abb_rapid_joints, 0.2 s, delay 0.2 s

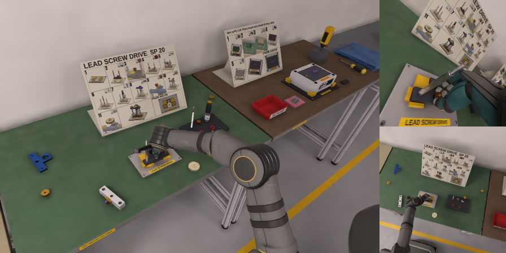R joints 22 41 33 83 -64 42 71, 627 -30 40, 0 0 -100, 87 -50 0, 11, tips 12 28 104, 20 51 106, 5 51 105. Torso joints 497. Base. Camera 46 322 788, 57 -49 -66, -59 -80 9
MoveAbsJ [21.8,41.5,32.9,83.3,-63.7,41.9,71.1], vmax, fine, tool0;
g_MoveTo 10.6;
Set_thumb [12.5,27.6,103.9];
Set_index [20.3,51.0,105.7];
Set_middle [5.1,50.8,105.1];
Set_torso [497.5];
Set_base [0.0,0.0,0.0];

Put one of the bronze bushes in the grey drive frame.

MoveAbsJ [21.5,41.1,31.9,84.7,-65.3,39.9,73.5], vmax, fine, tool0;
g_MoveTo 0.0;
Set_thumb [13.4,36.4,101.1];
Set_index [19.3,46.0,103.7];
Set_middle [4.7,45.4,103.2];
Set_base [-0.2,0.0,0.0];
